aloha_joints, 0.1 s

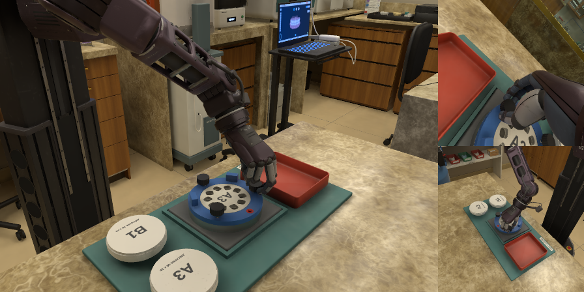R joints 87 30 -126 93 41 -59 111, 549 -138 65, -2 0 -100, 94 -34 -2, 17, tips 13 24 104, 20 53 105, 5 54 105, -8 34 48, -18 34 43. Torso joints 786. Base. Camera 699 -678 427, -34 82 -45, 92 39 0
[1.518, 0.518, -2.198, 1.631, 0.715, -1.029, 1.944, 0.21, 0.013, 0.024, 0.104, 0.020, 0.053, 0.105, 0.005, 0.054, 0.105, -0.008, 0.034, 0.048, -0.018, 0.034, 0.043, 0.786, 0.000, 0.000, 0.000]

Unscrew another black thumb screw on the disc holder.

[1.514, 0.643, -2.190, 1.638, 0.631, -0.687, 1.514, 0.03, 0.011, 0.046, 0.096, 0.018, 0.044, 0.102, 0.005, 0.045, 0.101, -0.008, 0.034, 0.048, -0.018, 0.035, 0.043, 0.785, 0.000, 0.000, 0.000]
